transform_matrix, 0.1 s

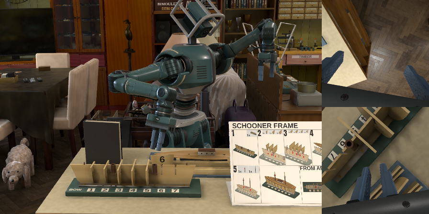R 315 -638 141, 1 -34 -94, -100 -2 0, 18. L 404 101 318, 0 0 -100, 0 100 0, 110. Base. Camera 1262 -1717 667, -63 74 -25, 76 65 -2
right matrix: 0.022 -1.000 0.008 0.315 -0.940 -0.024 -0.339 -0.638 0.339 0.000 -0.941 0.141; gripper: 0.018
left matrix: -1.000 -0.002 0.001 0.404 -0.002 1.000 0.000 0.101 -0.001 0.000 -1.000 0.318; gripper: 0.110
base: 0.000 0.000 0.000

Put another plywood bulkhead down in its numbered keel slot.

right matrix: -0.133 -0.990 -0.048 0.312 -0.931 0.142 -0.336 -0.621 0.339 0.000 -0.941 0.139
left matrix: -1.000 -0.002 0.001 0.405 -0.002 1.000 0.000 0.101 -0.001 0.000 -1.000 0.317
